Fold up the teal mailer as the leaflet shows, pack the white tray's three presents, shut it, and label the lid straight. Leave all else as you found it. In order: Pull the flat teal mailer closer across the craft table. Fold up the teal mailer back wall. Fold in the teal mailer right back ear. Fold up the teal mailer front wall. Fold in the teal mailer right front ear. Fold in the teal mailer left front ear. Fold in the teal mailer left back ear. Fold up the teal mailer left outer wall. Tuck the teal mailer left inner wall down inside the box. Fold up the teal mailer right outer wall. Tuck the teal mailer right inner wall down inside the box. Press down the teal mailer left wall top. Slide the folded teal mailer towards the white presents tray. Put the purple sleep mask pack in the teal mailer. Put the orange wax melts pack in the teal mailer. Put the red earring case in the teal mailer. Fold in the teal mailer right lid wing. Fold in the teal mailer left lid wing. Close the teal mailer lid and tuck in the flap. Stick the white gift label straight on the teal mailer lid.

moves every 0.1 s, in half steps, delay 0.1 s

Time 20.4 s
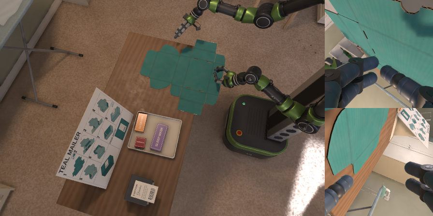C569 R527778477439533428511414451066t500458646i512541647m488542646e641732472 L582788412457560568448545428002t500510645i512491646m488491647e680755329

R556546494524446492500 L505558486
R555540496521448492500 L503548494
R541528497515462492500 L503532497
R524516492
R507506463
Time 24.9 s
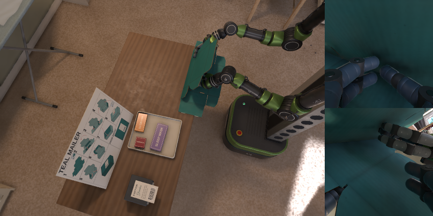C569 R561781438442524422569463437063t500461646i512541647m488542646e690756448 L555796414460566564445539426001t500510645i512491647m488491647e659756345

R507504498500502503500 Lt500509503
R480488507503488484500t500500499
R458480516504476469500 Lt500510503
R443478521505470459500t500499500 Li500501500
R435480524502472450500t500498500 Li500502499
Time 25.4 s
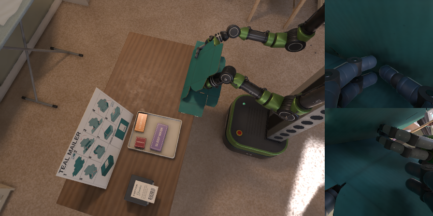C569 R559780438446527420569460440063t500461645i512541647m488542646e682755450 L555796414460566564445538426003t500509645i512488648m488491647e659756345

R432484525496480445500
R434490522493490445500t500498500 Lt500511503i500503499
R441496517492494449500 Li500503499
R451502512494498456500
R460506512494500465500t500499500 Lt500511504i500503499
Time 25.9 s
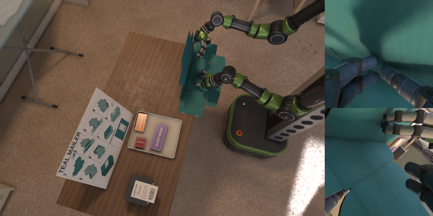C569 R547779442467538414558436449066t500458645i512541647m488542646e657746458 L555796414460566564445538426003t500510645i512489647m488491647e659756345

R480512534497514473500 Li500504499
R502518561499528480500
R520522588499542486500
R530524598499546489500 Lt500511504
R543510574499538486500 Li500504498
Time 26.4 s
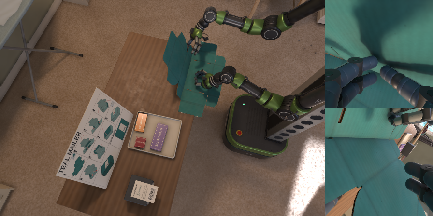C569 R545782452461541418539426445066t500458645i512541647m488542646e657746460 L555796414460566564445539426002t500510645i512490647m488491647e659756345

R557492538498524482500
R562478500495510476500 Lt500511504
R561474472494504473500
R549476452493500469500t500501500 Li500501500
R540482439493500469500
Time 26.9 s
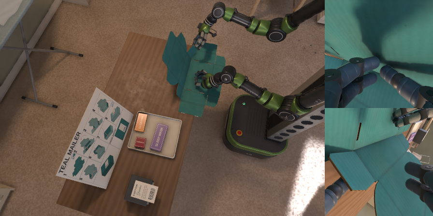C569 R555780457456545423521421442067t500457645i512541647m488542646e664749459 L555796414460566564445538426001t500510645i512492646m488491647e659756345

R522486431493498472500
R508490423493498475500
R491494424t500502501 Li500500501
R479500425
R467508432498500496500 Li500499500
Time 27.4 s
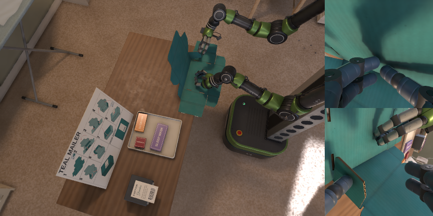C569 R558778444464549421507417445066t500458646i512541647m488542646e662749455 L555795414460566564445538426001t500510645i512492646m488491647e659756345

R459514441
R454518455499500499500t500501500 Li500498500
R455520467 Li500498501
R462520479
R471514487t500500499 Lt500512504
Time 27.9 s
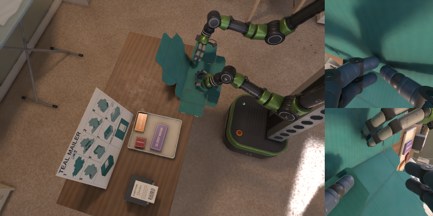C569 R550781434465549420506416446065t500459646i512541647m488542646e655746453 L555796414460566564445538426002t500510645i512491646m488491647e659756345

R500500503t500499499
R533482517
R559474540
R564474561t500499500 Lt500513504
R555482577502500504500t500499500
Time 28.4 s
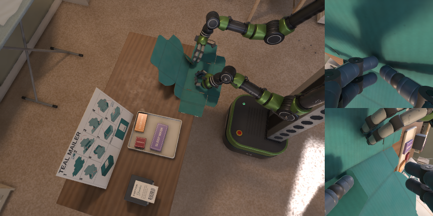C569 R553779436464549420506416446065t500458645i512541647m488542646e659748454 L555796414460566564445538426002t500510645i512490647m488491647e659756345

R537492585502500510500
R522498568503500511500
hold
hold
Lt500513504
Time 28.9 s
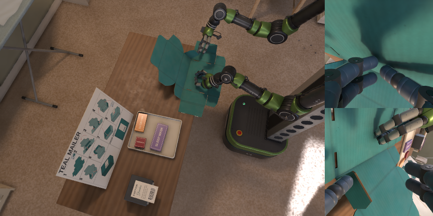C569 R560778449462548421510417445066t500458645i512541647m488542646e664749457 L555796414460566564445538426002t500510645i512490647m488491647e659756345

R500500500
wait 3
Lt500514504
R499500499
hold
hold
R499500499
hold
hold
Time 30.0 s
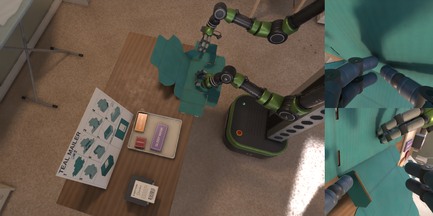C569 R559778449462548421511417445066t500458645i512541647m488542646e664749457 L555796414460566564445538426002t500510645i512490647m488491647e659756345

R532478521496522496500
R568456535490546493500 L503510497
R605444512485568489500 L506500487499498499500
R623446469484576488500 L510488477
R632462426484578488500 L512482475499496499500
R634484403484578488500 L508482480498498496500
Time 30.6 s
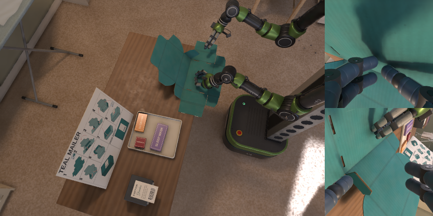C569 R573771451439546435488414451066t500458645i512541647m488542646e687756449 L555795413460566563445538425008t500516647i512490647m488491647e661757344

R631520400484580488500 L504486490495498482500t500505501
R624554405483580490500 L498492496491500468500t500497499
R615582412483580490500 L496496502488500454500t500490497
R601598419483578490500 L494500503486500447500t500489497
R564610420483578490500 L493498505485500443500
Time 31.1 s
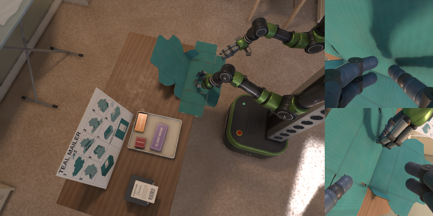C569 R596778432417547470460412474066t500458645i512541647m488542646e722754447 L556793411471575560453543423009t500516647i512490647m488491647e652755349

R522612428483574490500 L494496503485500443500
R481582450488556492500 L493494502485500443500t500498499
R454544480 L493496499487500445500
R439512502 L496500499491502459500
R438498511 L500508500495502476500
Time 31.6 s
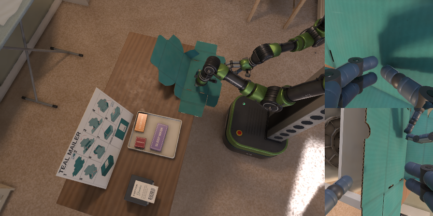C569 R597794423413550500450413499066t500458645i512541647m488542646e716755452 L555793411501586552471550418003t500511645i512490647m488491647e634749357

R454496512 L503518500
R475496507 L503524500
L503522500
R497498500
hold
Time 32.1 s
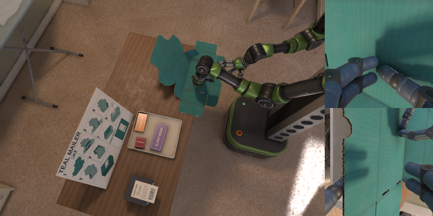C569 R590794424414550500450414500067t500457645i512541647m488542646e712756450 L555796411507586550473550418000t500507644i512490647m488491647e631748358

Rt500501501 Lt500505503
Lt500507503
Lt500508504
R500496500t500502500 Lt500509504
R500478500 Lt500510505
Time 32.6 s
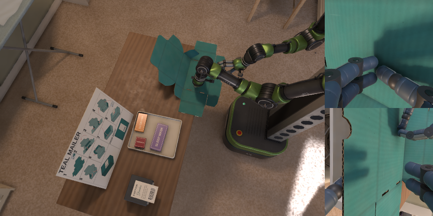C569 R589794424414550500450414500067t500457646i512541647m488542646e711756450 L554796411507586550474550418000t500506643i512490647m488491647e631748358

R499458501 Lt500511505
R494442503t500502500 Lt500512505
R487436505 Lt500512505
R478438507 Lt500513505
R468442509 Lt500514505
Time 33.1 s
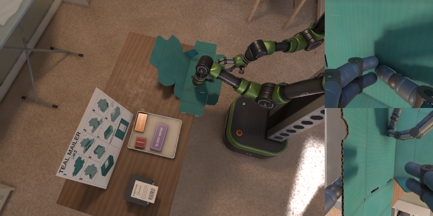C569 R588785425414550500450414500070t500454646i512541647m488542646e709756449 L554795411507586550473550418000t500506644i512490647m488491647e631747358

R457450509t500507499 Lt500516506
R447456511t500509499 Lt500517506
R443468513t500510499 Lt500518506
R440480513t500511500 Lt500518506
R443490513t500511500 Lt500519506
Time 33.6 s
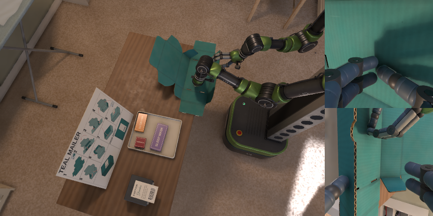C569 R579778428414551500449414500070t500454645i512541647m488542646e699757446 L554796412507586550473550418000t500507645i512490647m488491647e631747359

R448500512t500511500 Lt500519505
R455506511t500510499
R459510509 Lt500519505
R469512507 Lt500519505
Rt500504500 Lt500519505
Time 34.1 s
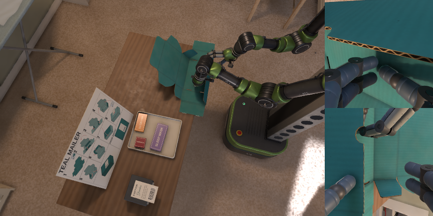C569 R571778430414551500449414500061t500463645i512541647m488542646e692757444 L554795412507586551473550418001t500509645i512490647m488491647e631747359

R500502497t500502501 Lt500520505
R520492493t500500501
R538488488t500499501
R552490485t500498501 Lt500521505
R559498483t500497500
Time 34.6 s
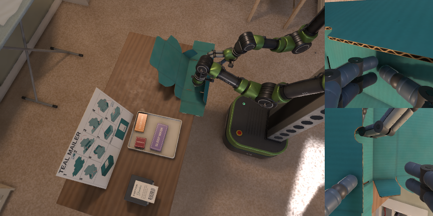C569 R574777429414550500450414500061t500463646i512541647m488542646e695757445 L554795412507586551473551418001t500509645i512490647m488491647e631747359

R561508483t500496500
R557516485t500496500 Lt500521505
R549520491500494500500
R540518515500470500500t500498500
R534514539500442500500 Lt500522505
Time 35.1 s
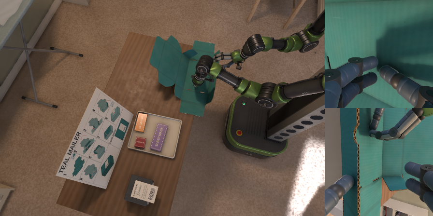C569 R584780427414550497450414498065t500458646i512541647m488542646e705757447 L554795412507586551473551418002t500510645i512490647m488491647e631747359

R531510561500420500500
R529506569499408501500
R526504572499404501500 Lt500522506
R526504572500404503500
R525504571500402503500
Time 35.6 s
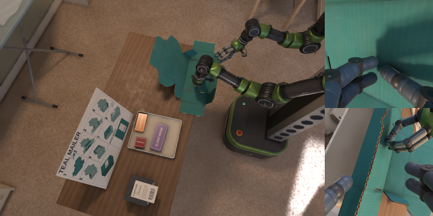C569 R590782439429550450458414472066t500458646i512541647m488542646e705757444 L554795412507586551473551418002t500510645i512490647m488491647e631747359

R520504570501406501500
R494494557501430501500
R464484543
R439478520
R426478501
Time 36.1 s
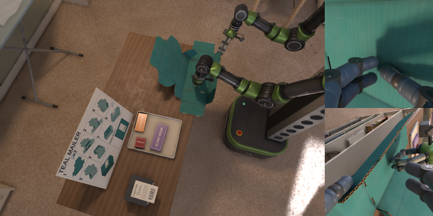C569 R588780449456550425475413457066t500458646i512541647m488542646e687756450 L554795412507586551473550418002t500510645i512490647m488491647e631747359

R424482480 Lt500522506
R427486464
R438490446t500501500
R450494436500500500500
R467498427
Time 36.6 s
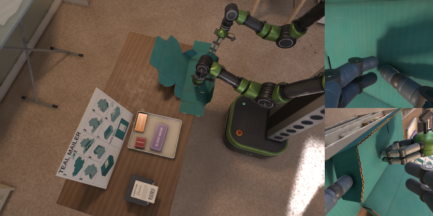C569 R575778443457550425475414457066t500458645i512541647m488542646e676754452 L554795412507586551473550418002t500510646i512490647m488491647e631747359

R482504424
R498510425
R511516429
R521518438t500501500
R524518449 Lt500523505
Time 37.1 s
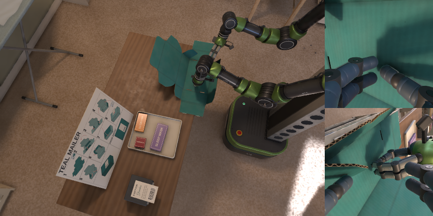C569 R574780429457550425475414457066t500458645i512541647m488542646e678754449 L554795412507586551473551418002t500510646i512490647m488491647e631747359

R525518463
hold
R497498506
R478482536
R471472565
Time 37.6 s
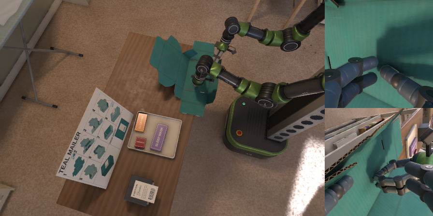C569 R576781427456550425475413457065t500459645i512541647m488542646e680755448 L554795412507586551473551418002t500510645i512490647m488491647e631747359

R479474586t500499500
R499482591
R516492587
R520498561
R514500535
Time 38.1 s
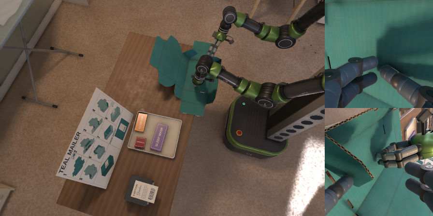C569 R575778443456550425475413457066t500458645i512541647m488542646e676754452 L554795412507586551473551418002t500510645i512490647m488491647e631747358

hold
hold
Lt500523506
hold
hold
